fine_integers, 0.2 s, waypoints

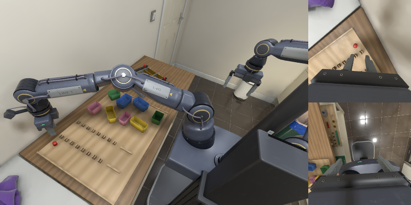R 304 52 284, 0 0 -100, 0 -100 0, 110. L -261 741 100, 0 0 -100, 63 78 0, 34. Base. Camera -434 251 695, 68 21 -70, 43 -89 15
30381,5217,28381,31402,-1,-24,11000,-26091,74053,10000,10515,29598,-60,3400,0,0,0

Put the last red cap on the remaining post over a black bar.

30285,5225,28395,31395,-2,-1,11000,-29199,74123,9931,10102,29728,3,3400,21,0,2
